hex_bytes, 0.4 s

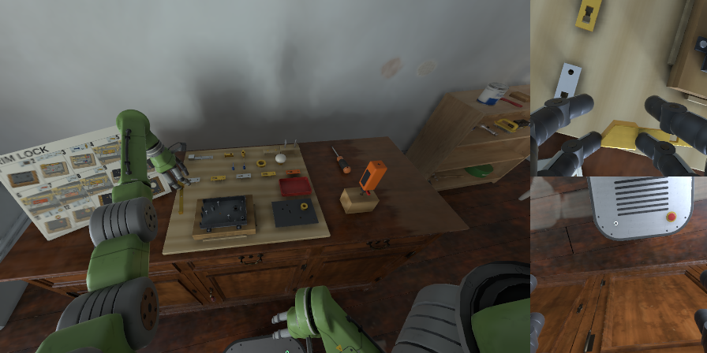R 102 733 81, 0 100 0, -100 0 -3, 126, tips 18 -74 147, 18 74 147, -18 74 147, -18 -74 147. L -314 570 515, 26 96 4, 37 -7 -93, 40, tips 18 28 147, 18 -28 147, -18 -21 150, -18 23 150. Base. Camera 1618, 0 73 68, 100 0 0

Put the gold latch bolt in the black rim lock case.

8008008008008008000008008008008008008008008008008008008008908F87608CF89A534AEF800800800800800800800800800800800800800800800
